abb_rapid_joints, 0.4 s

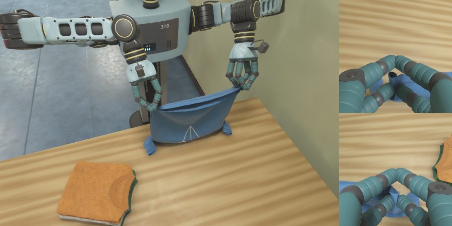R joints 129 48 -101 123 -92 75 -10, 476 -110 1121, 60 11 -79, 0 -99 -14, 0, tips 19 -3 131, 19 6 133, -19 7 132, -19 -7 132. L joints 128 66 -100 126 -92 77 -24, 480 201 1121, 60 -11 -79, 1 -99 15, 0, tips 19 4 131, 19 -5 133, -19 -8 129, -19 7 128. Torso joints 660. Base. Camera 839 -173 1567, -57 19 -80, 30 95 1
T_ROB_R: MoveAbsJ [129.2,47.6,-101.0,123.2,-92.2,75.0,-9.6], vmax, fine, tool0;
T_ROB_R: g_MoveTo 0.0;
T_ROB_R: Set_thumb [18.6,-3.1,130.8];
T_ROB_R: Set_index [18.6,5.8,132.7];
T_ROB_R: Set_middle [-18.6,7.5,132.5];
T_ROB_R: Set_ring [-18.6,-7.5,132.4];
T_ROB_L: MoveAbsJ [127.7,65.7,-100.1,126.2,-92.2,76.5,-24.3], vmax, fine, tool0;
T_ROB_L: g_MoveTo 0.0;
T_ROB_L: Set_thumb [18.7,4.3,131.0];
T_ROB_L: Set_index [18.6,-4.6,132.6];
T_ROB_L: Set_middle [-18.6,-8.5,128.6];
T_ROB_L: Set_ring [-18.6,7.0,128.1];
Set_torso [659.9];
Set_base [0.0,0.0,0.0];

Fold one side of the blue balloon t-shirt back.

T_ROB_R: MoveAbsJ [134.3,49.7,-95.3,124.5,-88.1,78.8,-8.7], vmax, fine, tool0;
T_ROB_R: Set_thumb [18.6,23.7,111.6];
T_ROB_R: Set_index [18.6,-35.8,97.8];
T_ROB_R: Set_middle [-18.6,-34.4,98.5];
T_ROB_R: Set_ring [-18.6,34.8,98.6];
T_ROB_L: MoveAbsJ [132.7,67.9,-94.1,127.4,-87.4,80.5,-23.6], vmax, fine, tool0;
T_ROB_L: Set_thumb [18.7,-23.1,112.2];
T_ROB_L: Set_index [18.6,36.0,97.9];
T_ROB_L: Set_middle [-18.6,24.0,105.4];
T_ROB_L: Set_ring [-18.6,-23.9,106.1];
Set_base [0.1,0.0,0.0];
